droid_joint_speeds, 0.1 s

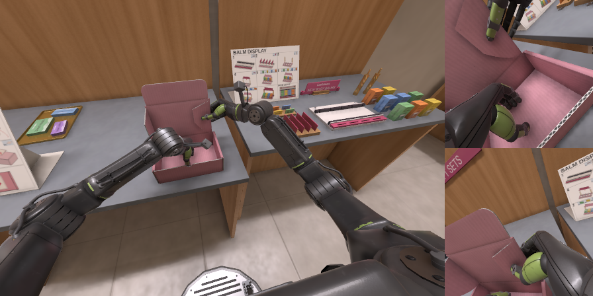R joints 45 27 -30 92 57 -50 62, 621 -72 1008, 16 88 -45, 99 -17 2, 4, tips 16 32 124, 20 51 125, 4 51 125, -12 56 121, -28 56 109. L joints 61 20 -67 96 33 -81 53, 536 13 867, 0 0 -100, -97 22 0, 45, tips 16 -19 124, 21 -80 125, 4 -78 125, -12 -78 121, -28 -80 109. Torso joints 386. Base. Camera 98 -19 1357, 68 -16 -71, -23 -97 0

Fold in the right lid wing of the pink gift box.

[0.00, 0.00, 0.00, 0.00, 0.00, 0.00, 0.00, 1.00, 0.000, -0.028, 0.008, 0.002, 0.014, 0.007, 0.002, 0.013, 0.008, 0.000, 0.000, 0.000, 0.000, 0.000, 0.000, 0.00, 0.00, 0.00, 0.00, 0.00, 0.00, 0.00, 0.54, 0.000, 0.000, 0.000, 0.001, 0.014, 0.004, 0.000, 0.000, 0.000, 0.000, 0.000, 0.000, 0.000, 0.000, 0.000, 0.000, 0.000, 0.000, 0.00]
